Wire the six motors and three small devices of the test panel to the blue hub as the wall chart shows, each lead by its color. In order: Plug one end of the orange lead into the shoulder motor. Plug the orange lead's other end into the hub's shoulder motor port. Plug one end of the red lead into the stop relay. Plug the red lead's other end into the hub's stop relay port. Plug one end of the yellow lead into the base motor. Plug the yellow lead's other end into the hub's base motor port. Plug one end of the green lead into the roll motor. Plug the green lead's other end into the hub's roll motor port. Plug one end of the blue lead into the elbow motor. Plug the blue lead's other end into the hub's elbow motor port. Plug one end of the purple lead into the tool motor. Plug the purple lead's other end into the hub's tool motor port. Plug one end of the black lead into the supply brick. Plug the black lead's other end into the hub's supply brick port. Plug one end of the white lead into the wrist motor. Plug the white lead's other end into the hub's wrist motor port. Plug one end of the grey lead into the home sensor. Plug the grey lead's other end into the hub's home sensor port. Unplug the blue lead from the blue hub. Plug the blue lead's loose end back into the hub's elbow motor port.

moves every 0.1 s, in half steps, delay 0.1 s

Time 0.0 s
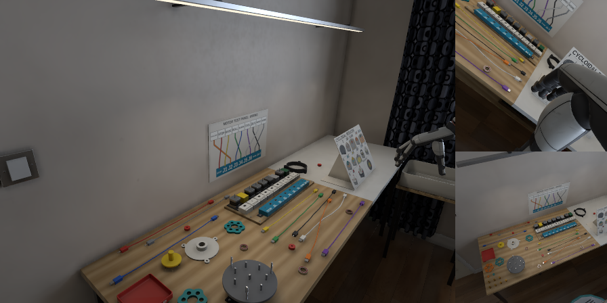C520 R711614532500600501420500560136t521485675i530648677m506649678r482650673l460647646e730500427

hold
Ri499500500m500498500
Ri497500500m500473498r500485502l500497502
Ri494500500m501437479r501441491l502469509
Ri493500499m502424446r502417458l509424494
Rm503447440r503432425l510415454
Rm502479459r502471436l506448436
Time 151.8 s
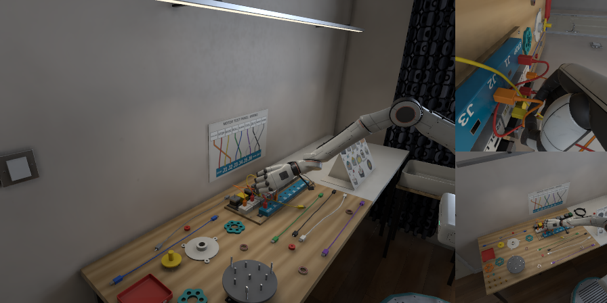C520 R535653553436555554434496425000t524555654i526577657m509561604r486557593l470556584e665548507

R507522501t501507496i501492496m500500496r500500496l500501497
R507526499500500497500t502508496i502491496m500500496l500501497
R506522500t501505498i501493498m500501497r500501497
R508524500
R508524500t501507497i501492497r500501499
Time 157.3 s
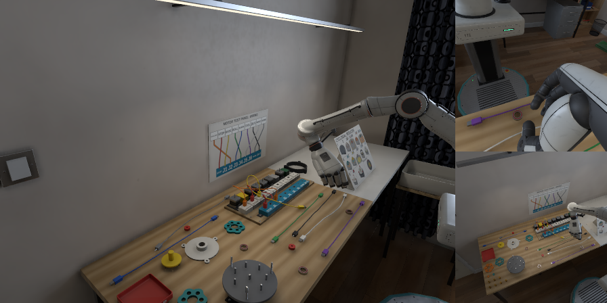C520 R627639539542589517517511402012t524543655i524591657m509562605r486558594l470556585e670540509

B527539500
B532545499
B533547499
B532546500
B527541500
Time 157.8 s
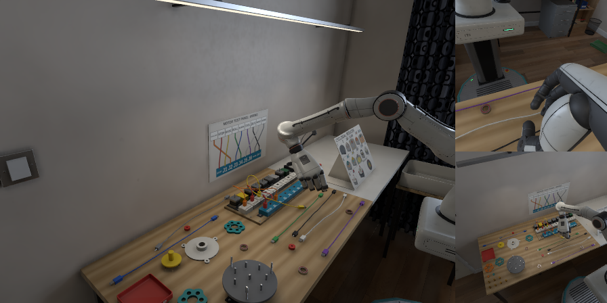C520 R601639530543589517517511402012t524543655i524591657m509562605r486558594l470556585e646540501

B522532500
B514521500
B506509500
hold
hold
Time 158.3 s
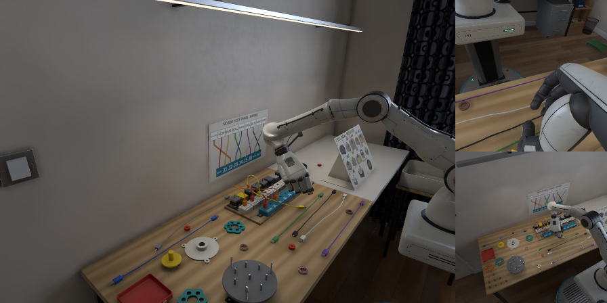C520 R587639525543589517517511402012t524543655i524591657m509562605r486558594l470556585e629540495

hold
hold
hold
hold
R494516509
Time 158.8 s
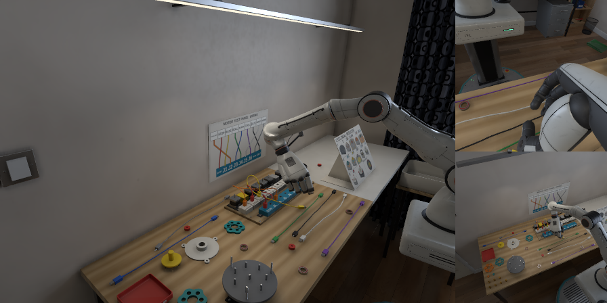C520 R587639525543589517517511402012t524543655i524591657m509562605r486558594l470556585e629540495

R486538520499500499500
R478564531
R472578537
R473576535500500503500
R478562531501498504500
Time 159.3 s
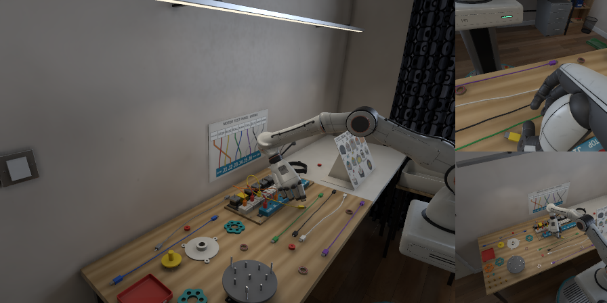C520 R581654532544588515516509402012t524543655i524591657m509562605r486558594l470556585e623555500

R483544523
R489528514
R494512509503500503500
hold
hold
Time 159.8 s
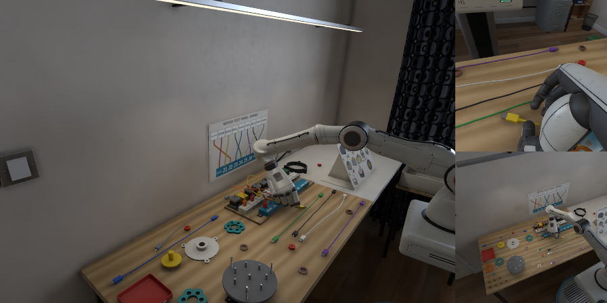C520 R578663537543589516516510402012t524543655i524591657m509562605r486558594l470556585e621570504

hold
R501498499
hold
R510500499500498506500
R525502503499494513500
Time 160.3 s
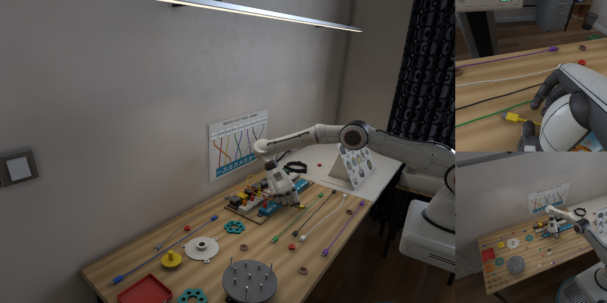C520 R578663537542589516517510402012t524543655i524591657m509562605r486558594l470556585e621569503

R537506505497492517500
R540512505496492518500
R530520504497492514500
R516524501
R507524499
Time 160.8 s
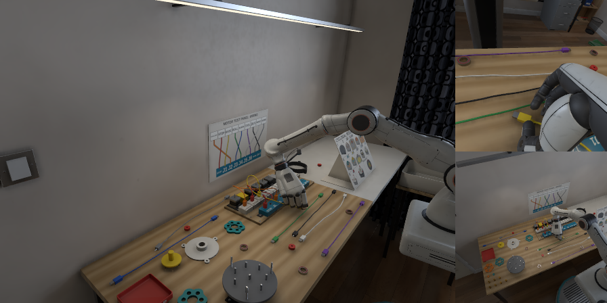C520 R585667538529594517522511403012t524543655i524591657m509562605r486558594l470556585e626555504

R503518500499500501500
R500508500
R501502499
hold
hold
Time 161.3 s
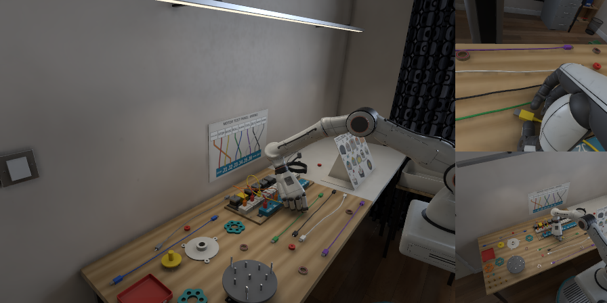C520 R585671538528595516522510403012t524543655i524591657m509562605r486558594l470556585e626557505

hold
hold
R500498500503498492500
R500498500504496484500
R499502499506494483500
R500502500504496484500
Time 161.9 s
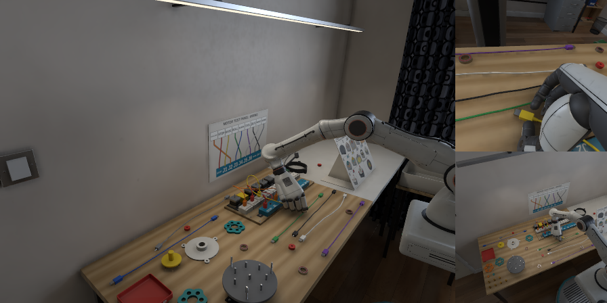C520 R585671538533593518524510403012t524543655i524591657m509562605r486558594l470556585e624560504

R501500499503498489500
hold
hold
hold
hold
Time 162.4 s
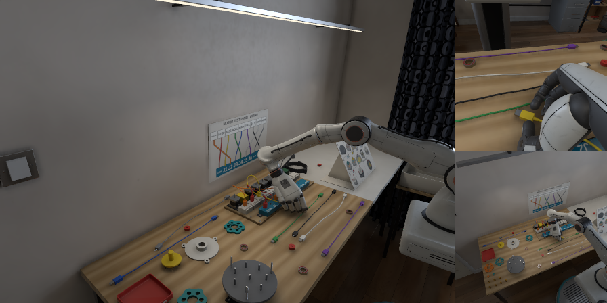C520 R585671538540589521527511404012t524543655i524591657m509562605r486558594l470556585e622565503

R501498499499502507500
R504498499496504516500
R506496500496504518500
R504496501496504516500
R503496500497502511500
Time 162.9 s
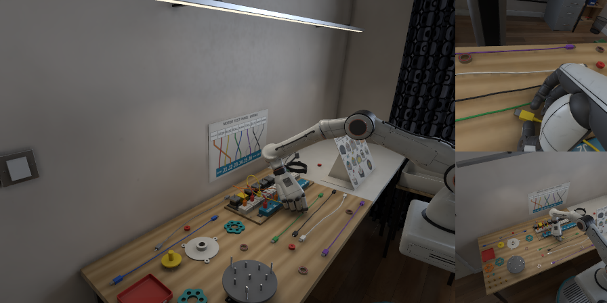C520 R585671538533593518524511403012t524543655i524591657m509562605r486558594l470556585e624559504

hold
R501498499
hold
Rt500502500i500497500
Rt500504500i500495500
Rt500504500i501495500
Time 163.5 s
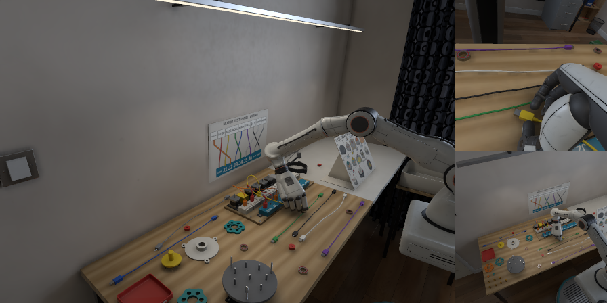C520 R585671538528594517522511403012t524543655i524591657m509562605r486558594l470556585e626557504

Rt500503500i501494500
Rt500502500i501494500
Rt500503500i500494500
Rt500503500i500494500
Rt500499500i500499500
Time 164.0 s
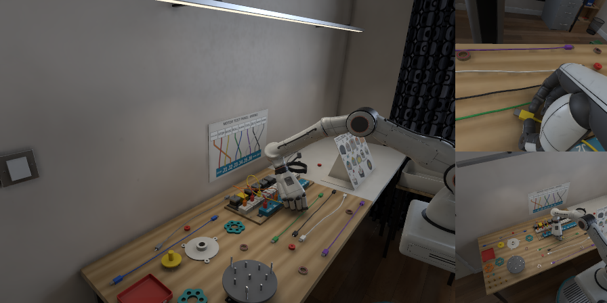C520 R585671538528594517522511403003t524548655i526582657m509562605r486558594l470556585e626557504

Rt501502498i501496497m500500499r499500498l501500499
Rt501503498m500500496r499500496l501500497
R503496500t501505498i501494497m500500495r500500496l501500496
R503488500t500506498m500500495r500500496l500500496
R501480499t500507498i501494498m500500496r500501496l500501497
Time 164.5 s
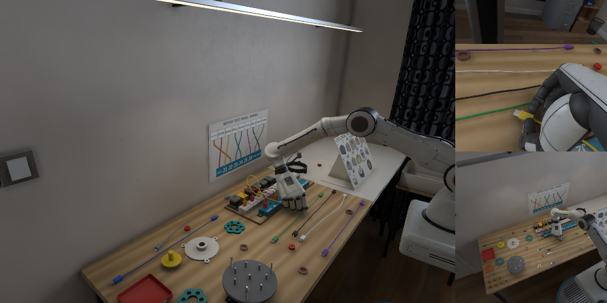C520 R585671538528594517522511403002t525548655i526580656m509562602r486557591l470556582e626557504

R500470500t500508497m500500496l500501497
R501468499i501493497r500501497
R503478500t501509496i501491495m500501497r500501497l500501498
hold
hold
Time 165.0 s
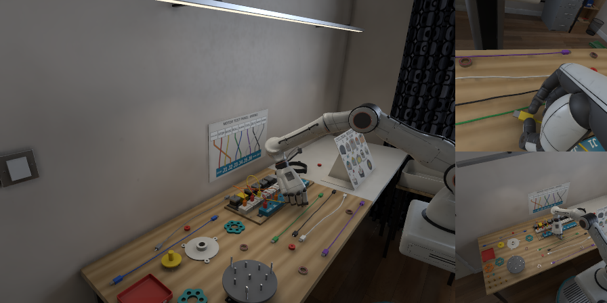C520 R585664538528594517522511403001t524549655i526580657m509562596r486558585l469557577e627553503

R501500499t501511496i502489495m500500498r500501498l501500498
R501498499500502500500
R501492499496506507500t501512495i502488494m500500497r499501498
R500484497493512518500t502513494r499501498l500501499
R500474497489518531500i503487493m500501498l500501498
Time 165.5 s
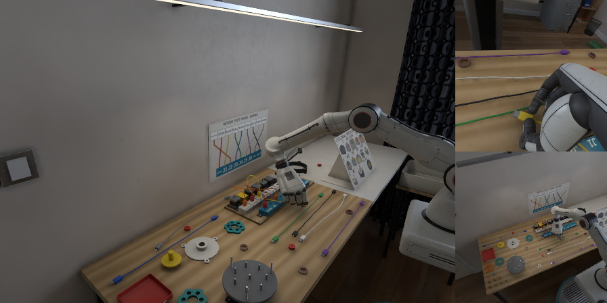C520 R585664538528595516521510403002t524549656i526580658m509563593r486559583l470558575e628552504

R500466497486524540500t502514493i503487492r500501498
R500460497486528543500t502515493i503486492
R499460496486530545500m500500499
R499460493490534547500
R497462492492536545500
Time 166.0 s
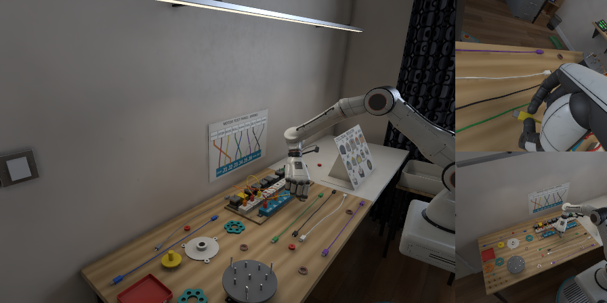C520 R583657536499600504499504400002t525549656i527579658m509564591r486560581l469559573e642535506

R490466484495536545500
R484472479497538545500
R481474473502538544500m500500499r500501499l500501499
R480476472506538540500
R480476472510536535500
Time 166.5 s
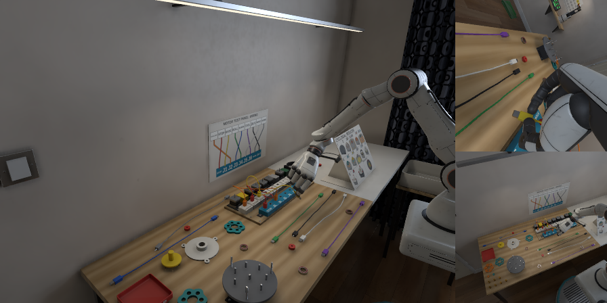C520 R576647532456590509463491407002t525549656i527579658m509564590r486561580l469559573e658520499

R481478473513534532500
R483482475516530530500
R484484476519526524500
R484484476520522520500
R484486476520520520500
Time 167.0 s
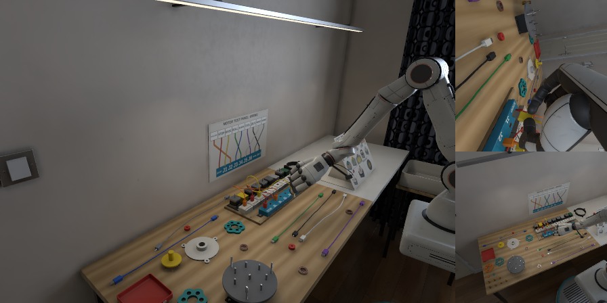C520 R570641527440572535439489421001t524549656i527579658m509564589r486561580l469560572e664511488

R484488476521520518500
R483492477523518514500
R483494477521516513500
R481498476520514511500
R476502479521514510500
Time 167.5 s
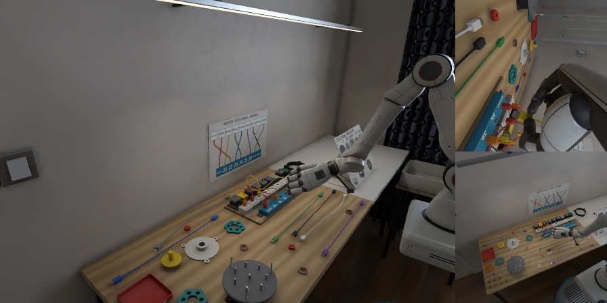C520 R565638522440555558427493432001t524549656i527579658m509564589r486561580l469560572e661508480

R467506487521514510500
R452518526516508507500
R440530561507504504500
R448544564503500503500
R466550545
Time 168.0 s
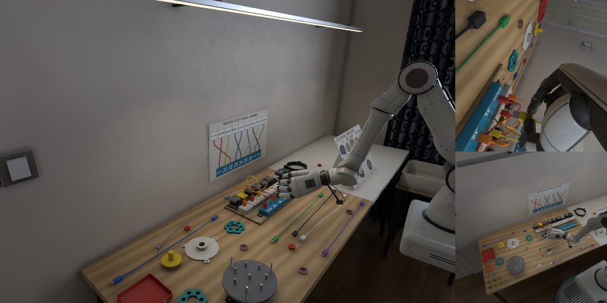C520 R554641527444542571421498439001t524549656i527579658m509564589r486561580l469560572e649515482

R483544526
R492530511t503515492
R497514503
hold
hold
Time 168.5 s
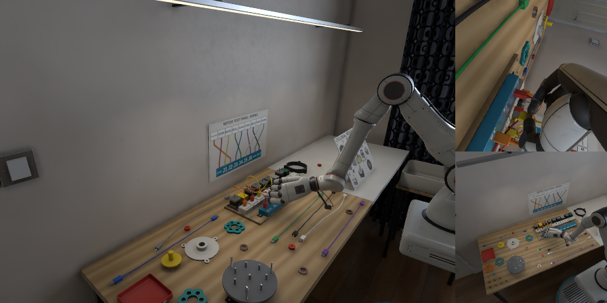C520 R549651534443541571421498439002t525549656i527579658m509564589r486561580l469560572e641524489

hold
R500502503497496500500
R500506506496492499500
R501510507494492497500
R501510504496494499500t501516492i502485491
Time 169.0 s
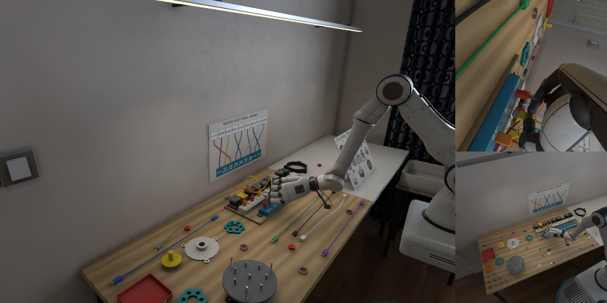C520 R548652534441543569423497436002t525549655i527579658m509564589r486561580l469560572e641525491

R503508503
R501506501
R501504499
R503504497
R504504496
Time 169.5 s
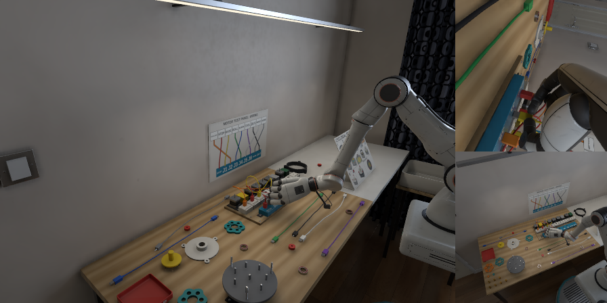C520 R548655535440544567425496434001t524549655i527579658m509564589r486561580l469560572e641527493

R504506496
R506506497
hold
R504504499
hold
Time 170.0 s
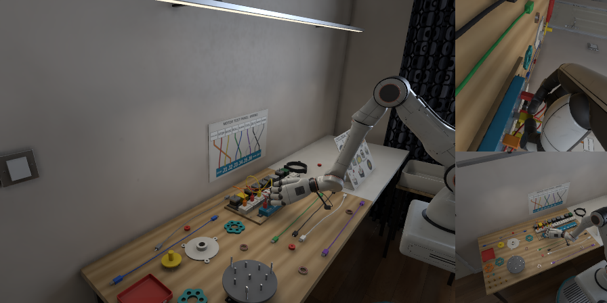C520 R549655534440544567425496434001t522549655i527579658m509564589r486561580l469560572e640527493

hold
R504500499
R504494499
R503486500
R503478500
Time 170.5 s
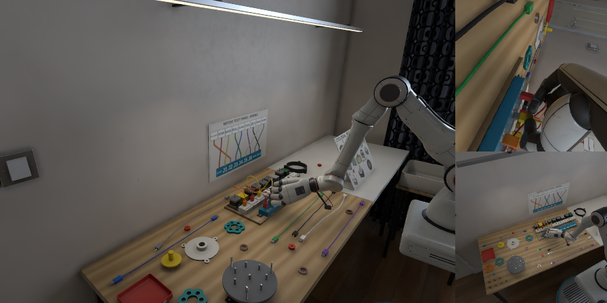C520 R549655534440544567425496434001t523549655i527579658m509564589r486561580l469560572e641527493

R501484499
R501492499
hold
hold
hold
R503502500500498506500
